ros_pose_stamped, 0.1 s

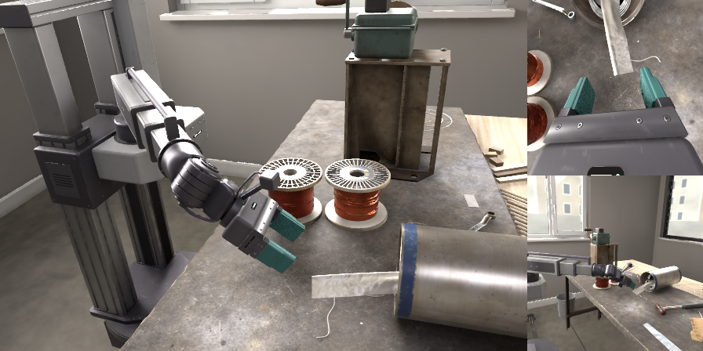R 598 -376 91, 81 8 -58, 10 -100 0, 72. Camera 790 -914 539, -34 81 -48, 93 35 -7
pose: {position: {x: 0.5983, y: -0.3757, z: 0.0909}, orientation: {x: -0.889, y: -0.044, z: -0.456, w: 0.020}}
gripper: {position: 0.0723}

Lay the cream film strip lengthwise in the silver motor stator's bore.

pose: {position: {x: 0.5955, y: -0.3764, z: 0.0915}, orientation: {x: -0.887, y: -0.043, z: -0.460, w: 0.022}}
